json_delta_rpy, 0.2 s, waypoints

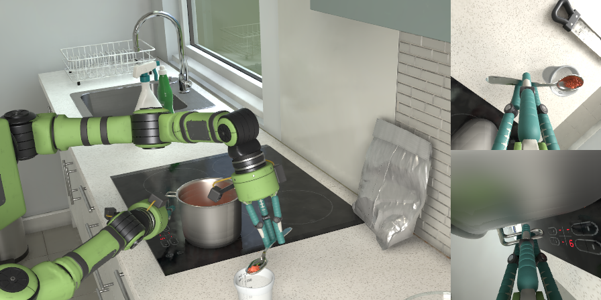R 360 335 63, -13 95 -28, 53 -17 -83, 12. L 678 198 113, 32 -12 -94, 43 -87 25, 17. Camera 1026 -760 710, -39 84 -37, 92 39 -6

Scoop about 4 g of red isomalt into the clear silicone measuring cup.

{"right": {"position": {"x": -0.1, "y": 0.0, "z": 0.2}, "rotation": {"roll": 0.1, "pitch": 0.0, "yaw": 0.0}, "grip": 0.00}, "left": {"position": {"x": -3.0, "y": -1.0, "z": 8.0}, "rotation": {"roll": 8.4, "pitch": -5.6, "yaw": 0.6}, "grip": 0.00}}
